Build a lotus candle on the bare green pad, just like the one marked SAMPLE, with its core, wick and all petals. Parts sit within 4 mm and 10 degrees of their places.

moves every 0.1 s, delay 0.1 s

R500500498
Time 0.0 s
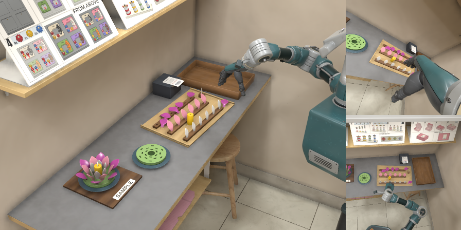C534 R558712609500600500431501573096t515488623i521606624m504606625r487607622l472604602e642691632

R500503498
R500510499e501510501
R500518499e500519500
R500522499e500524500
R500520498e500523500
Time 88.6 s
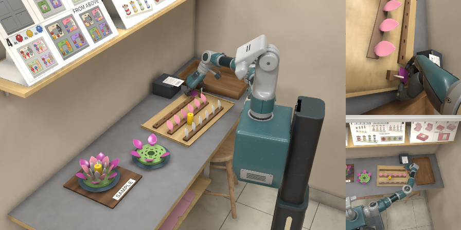C534 R530780713509595531411522460030t515516607i516578608m506544574r490540566l479539560e586710642

R499487498497504501500
R499489498496508503500
R499492497493512505500
R500494497492515506500
R500495497492516508500
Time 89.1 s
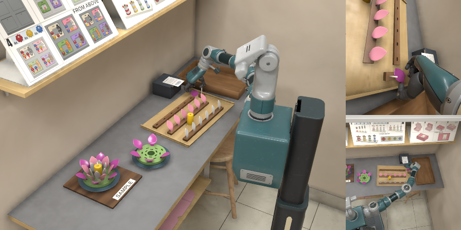C534 R529775713509597522407516468030t515516607i516578608m506544574r490540566l479539560e585709643

R500495497492515508500
R500495497494512507500
R500496497496509505500
R500498497498505503500
hold
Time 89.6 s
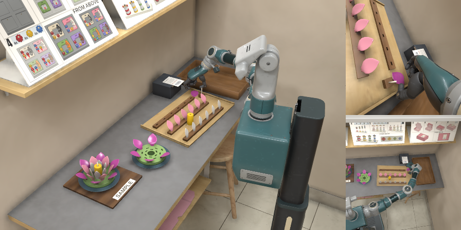C534 R529773712501600508401501490030t515516607i516578608m506544574r490540566l479539560e589709642

hold
R501499498500500500500
hold
R501502499502502498500
R500505499504504497500
R499508499505505496500
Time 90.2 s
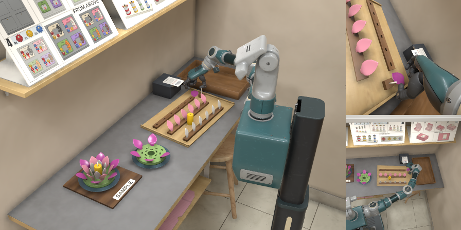C534 R529773712500600508400501492030t515516607i516578608m506544574r490540566l479539560e590709642

R499509500505504497500
R500510500504503498500
R501510500
R501508500
R501505499
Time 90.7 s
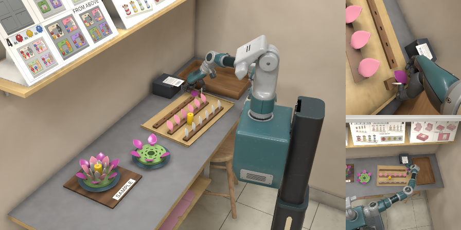C534 R529779713506599515400506499030t515516607i516578608m506544574r490540566l479539560e592708642

R501502498
hold
hold
Rt501504499i500498499
Rt501506499i500496499
Ri500495500
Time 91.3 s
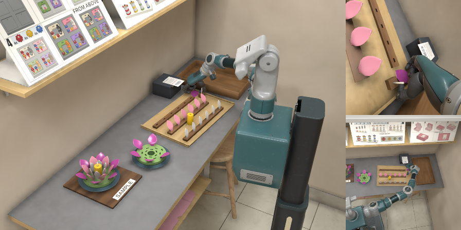C534 R529780713506599515400506499029t516517607i516578608m506544574r490540566l479539560e591709642

Ri501495500
Ri500495500
Ri500495500
Rt500496500i500500501
Rt500499500i500499500l500500499
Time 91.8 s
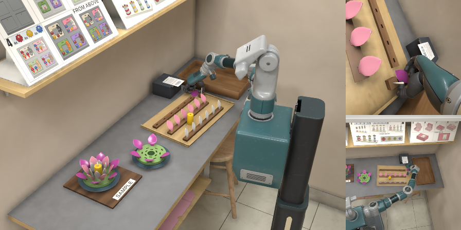C534 R529780713506599515400506499020t516522606i517571607m506544574r490540566l479539560e591709642

R501499499t500501500i500497499m500500497r500500498l500500498
R501496499t500504499i501496498r500500497l500500497
R500492498t501504499i501495498m500500497r500500497
R501489498m500500497r500500497l501500498
R501486498t500504499i501495499m500500497r500500497l501501498
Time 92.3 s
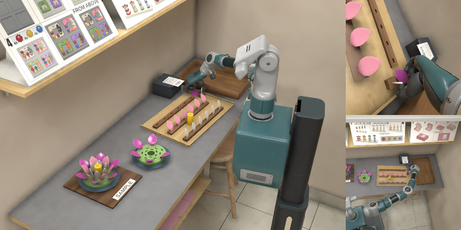C534 R529779713506599515400506499020t517522606i517570607m506544571r490540563l479539557e591709642

R501484498t500505499i501494499m500500497r500500497l501501498
R500484498t499505498i501493498m500500497r500500497l500500498
R500490498t500506498m500500497l500500498
Rm500500497r500501498l500500498
R501499499
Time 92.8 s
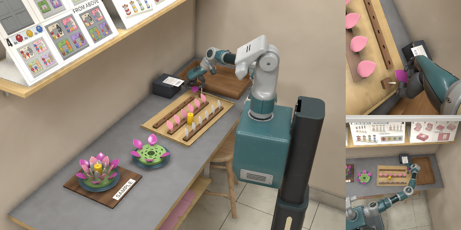C534 R529773713506599515400506499019t517522607i517570608m506544566r490540559l479540554e593707642

Rm500501498r500501498l500501498
hold
R500497497500499500500
R499486493499497500500m500500499r499501499l500501499
R497474487499495500500
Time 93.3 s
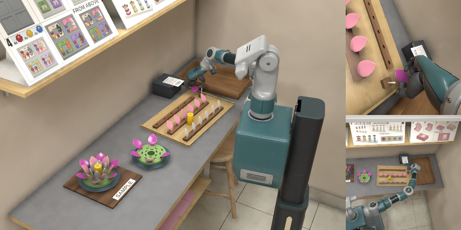C534 R529773713506599515400506498020t517523607i517570608m506545564r491541557l478541551e593707642

R495468477498490499500
R493471468498486499500r500502499
R491482463497483499500
R490492461497482498500
R489499460496481498500
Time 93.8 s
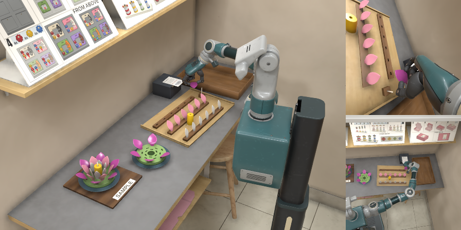C534 R525760701505599513403507479020t517523607i517570608m506545563r490543556l478542551e598703641

R489500460497481498500
R489499460497481498500
R489499460497482497500
R489499460497482497500
R489500460497481497500
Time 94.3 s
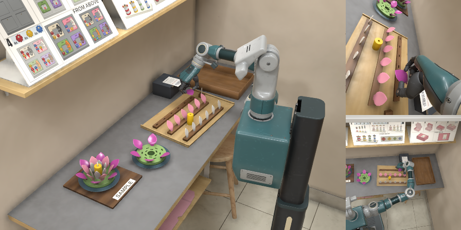C534 R519760681505599509415509447020t517523607i517570608m506545563r490543556l478542551e598703641

R489500460497481497500
R489499460498481497500
R489499460498482497500
R489499459498482497500
R489499460499482497500e485503503
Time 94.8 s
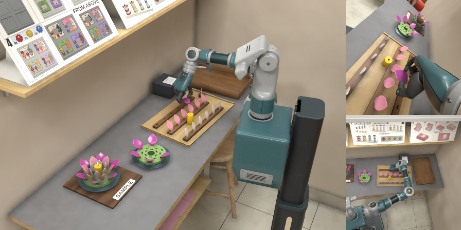C534 R513760661508599507438510422020t517523607i517570608m506545563r490543556l478542551e593705642

R489499460499481497500
R489499460499481496500
R489500459499481496500
R489499459500482496500
R489499459500482496500
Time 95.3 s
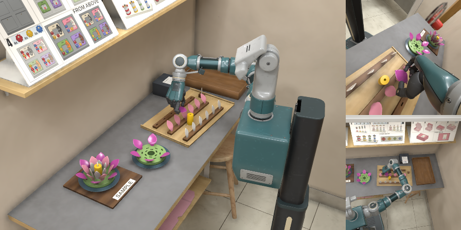C534 R507760641511599509469512406020t517523607i517570608m506545563r490543556l478542551e584708643

R489500460500482496500
R489500460500481497500
R490500459500481497500
R490499459501482497500e468505496
R490499459501482496500
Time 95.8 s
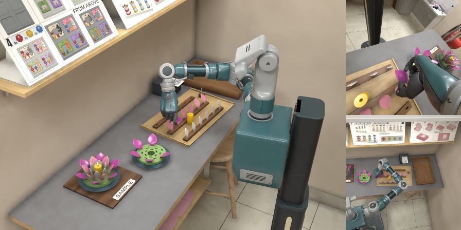C534 R501760621514598513502513401020t517523607i517570608m506545563r490543556l478542551e570713642

R489499459501482496500
R490500459502481497500
R490502461502482498500
R492511467502485498500
R494521475501489498500
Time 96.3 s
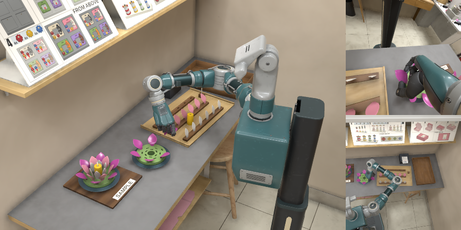C534 R495760601514597521535515408020t517523607i517570608m506545563r490543556l478542551e552716638

R497527485501494499500
R499525493500497500500
R501515498
R501505499500500500500
hold
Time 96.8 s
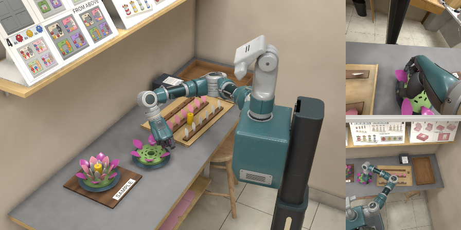C534 R493771594513596524546515412020t517523607i517570608m506545563r490543556l478542551e546722635

hold
Re499491502
Re499481504
Re497475504
Re497475503
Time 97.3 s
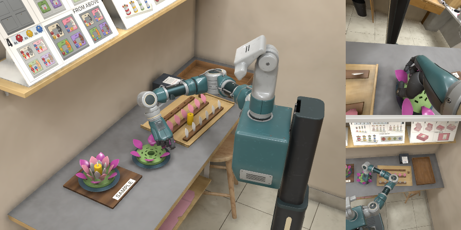C534 R493771594513596524545515412020t517523607i517570608m506545563r490543556l478542551e545718635

Re496474502
R500499498e496474501
Re496476500
Re494475499
R501500499
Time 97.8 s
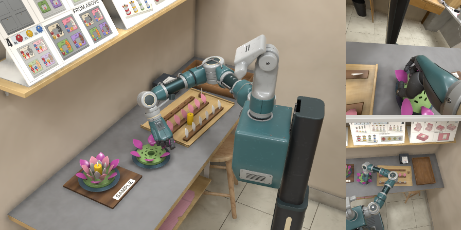C534 R493771594513596524545515412020t517523607i517570608m506545563r490543556l478542551e543705636

hold
hold
hold
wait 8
R500500498500499500500
hold
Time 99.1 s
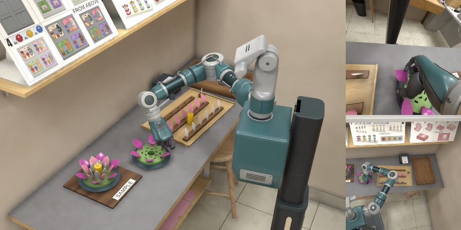C534 R493771594513596524545515412020t517523607i517570608m506545563r490543556l478542551e542701636

Re491463493
R501499499
hold
Re492463494
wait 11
R498499498503500493500
R496499497507500487500
R494499497509499483500
